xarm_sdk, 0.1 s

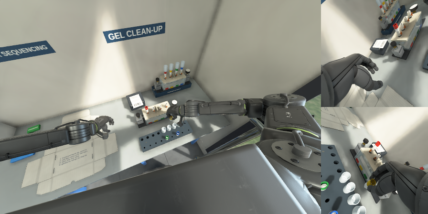R 417 -161 937, -1 -1 -100, 82 57 -1, 13, tips 13 26 105, 20 51 106, 5 51 105, -8 35 49, -18 34 45. L 417 195 983, 0 0 -100, -95 30 0, 28, tips 13 -19 105, 20 -60 106, 5 -60 105, -8 -34 55, -18 -33 50. Base. Head -14 56. Camera 123 -17 1532, 54 -13 -83, -24 -97 0
right.set_servo_cartesian([416.8, -160.6, 937.4, -179.5, 0.1, 124.8])
right.set_gripper_position(134)
right.move_thumb(12.9, 25.8, 104.7)
right.move_index(20.0, 51.4, 105.9)
right.move_middle(5.1, 50.8, 105.1)
right.move_ring(-8.2, 35.1, 48.9)
right.move_little(-18.2, 34.5, 44.5)
left.set_servo_cartesian([417.4, 194.7, 983.3, -179.8, -0.1, -107.6])
left.set_gripper_position(292)
left.move_thumb(12.7, -19.3, 104.9)
left.move_index(20.0, -59.7, 105.6)
left.move_middle(5.3, -59.7, 105.2)
left.move_ring(-8.2, -34.2, 55.2)
left.move_little(-18.1, -32.8, 50.1)
base.move(0.0, 0.0, 0.0)
head.move(-14.0, 56.0)

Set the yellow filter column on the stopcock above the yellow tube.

right.set_servo_cartesian([458.9, -120.2, 960.7, -179.8, -0.2, 121.8])
right.set_gripper_position(0)
right.move_thumb(13.7, 32.8, 103.1)
right.move_index(19.3, 47.2, 104.6)
right.move_middle(5.3, 48.7, 104.1)
right.move_ring(-8.2, 35.7, 48.3)
right.move_little(-18.1, 34.8, 43.8)
left.set_servo_cartesian([417.1, 194.7, 983.3, -179.8, -0.1, -107.6])
left.set_gripper_position(295)
left.move_thumb(12.8, -19.4, 104.9)
left.move_index(20.2, -60.3, 105.5)
left.move_middle(5.3, -59.6, 105.2)
left.move_ring(-8.2, -34.2, 55.3)
left.move_little(-18.0, -32.7, 50.2)
